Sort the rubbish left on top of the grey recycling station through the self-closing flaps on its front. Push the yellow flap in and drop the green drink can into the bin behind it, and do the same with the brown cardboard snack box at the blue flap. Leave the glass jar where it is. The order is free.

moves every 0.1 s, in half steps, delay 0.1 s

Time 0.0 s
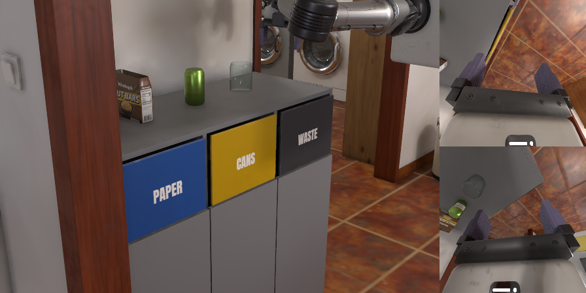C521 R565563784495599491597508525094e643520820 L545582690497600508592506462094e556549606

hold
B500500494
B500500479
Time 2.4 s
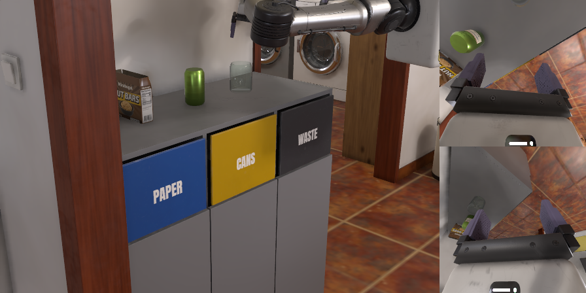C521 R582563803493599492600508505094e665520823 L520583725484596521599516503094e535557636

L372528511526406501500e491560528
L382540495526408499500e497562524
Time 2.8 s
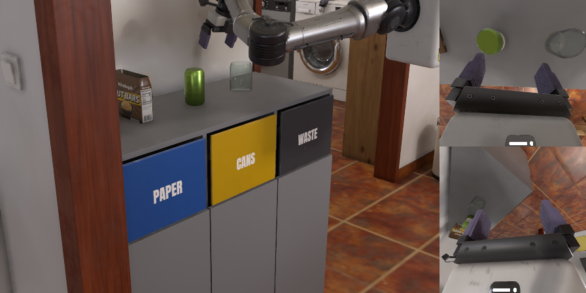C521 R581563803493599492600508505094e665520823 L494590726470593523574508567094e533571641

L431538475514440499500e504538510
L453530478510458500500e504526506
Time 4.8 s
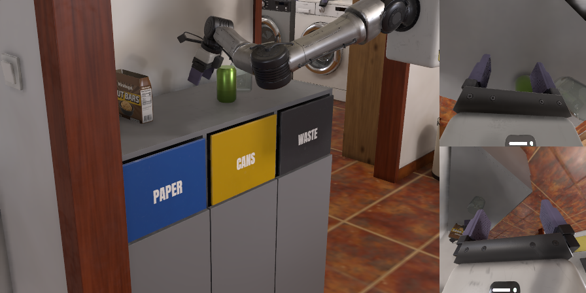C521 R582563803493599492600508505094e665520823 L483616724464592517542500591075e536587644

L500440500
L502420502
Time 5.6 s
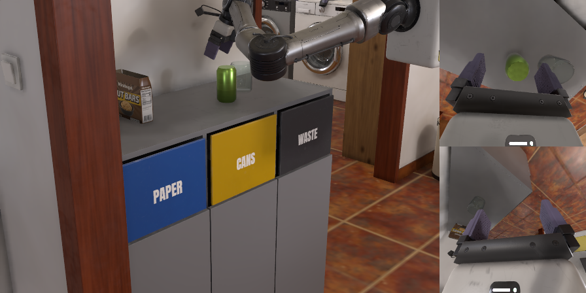C521 R582563803493599492600508505094e665520823 L499595727464592516542500591094e533581645

L555500512e498496504
L528502507
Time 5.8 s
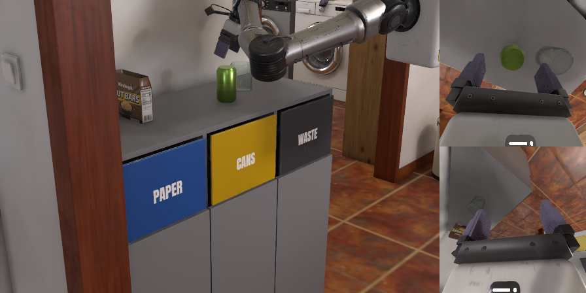C521 R582563803493599492600508505094e665520823 L507595729465592516542500591094e533582646

hold
hold
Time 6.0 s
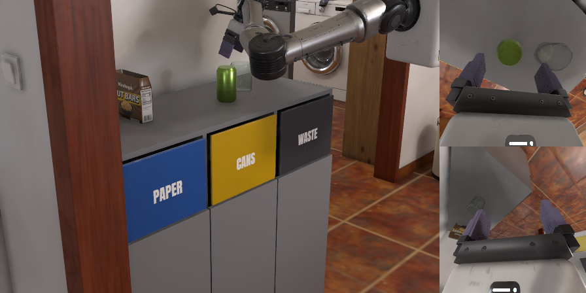C521 R582563803493599492600508506094e665519823 L509595729465592516542500591094e533581646

L500500500
L500502500500504500500
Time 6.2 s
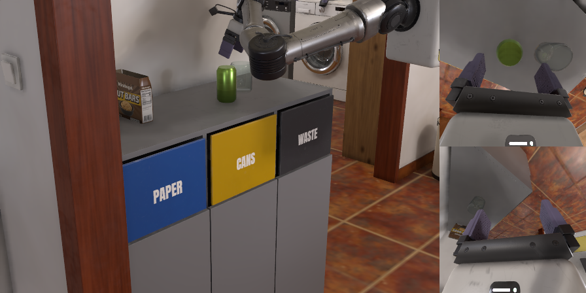C521 R582563803493599492600508505094e665520823 L509595729465592516542500591094e533581646

L496504500500512500500
L494508500500518500500
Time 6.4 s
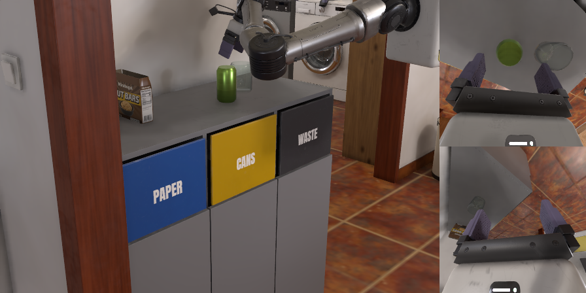C521 R582563803493599492600508505094e665520823 L509596729466592516544500590094e533581646

L492510500500522498500
L490512500500526500500
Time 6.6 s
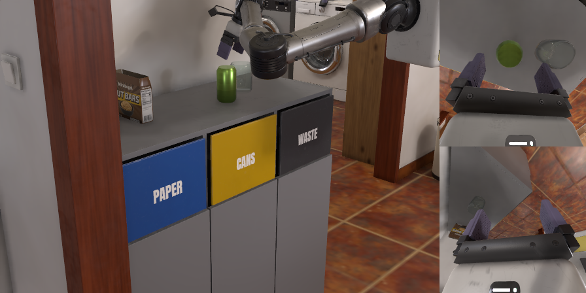C521 R582563803493599492600508505094e665520823 L508597729467593519550500586094e534580644

L490514500500526500500
L492518502500526500500
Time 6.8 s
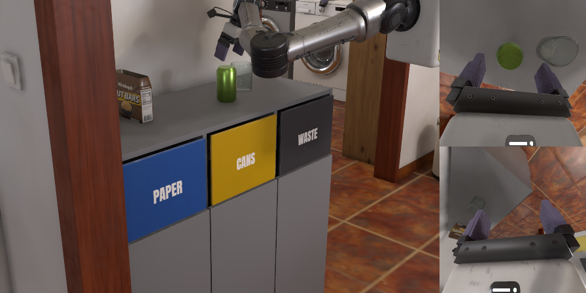C521 R582563803493599492600508505094e665520823 L507598729469593522558500581094e534579643

L490530502500524500500
L490546502500518500481
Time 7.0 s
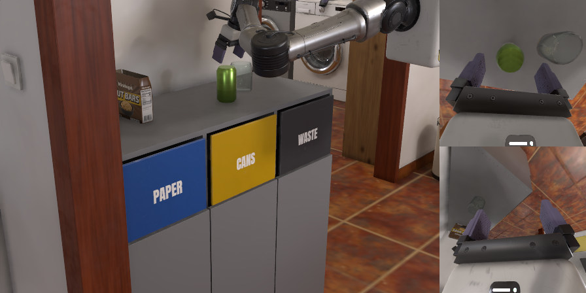C521 R582563803493599492600508505094e665520823 L506600730471593525566500575094e535578641

L492560504500510500500
L496564506
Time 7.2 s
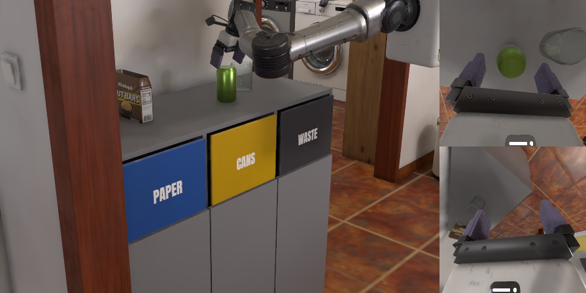C521 R581563803493599492600508505094e665520823 L505606730473593526570500571094e535579640

L496556504
L498540502
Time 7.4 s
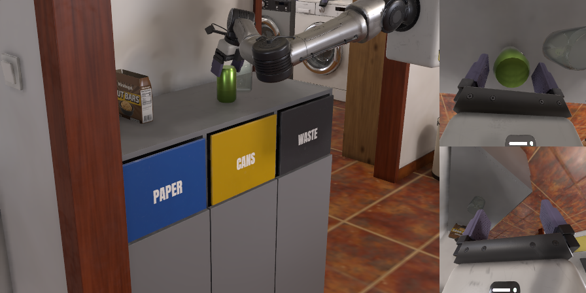C521 R582563803493599492600508505094e665520823 L504613731473593526571500571077e536582640

L498520500
hold
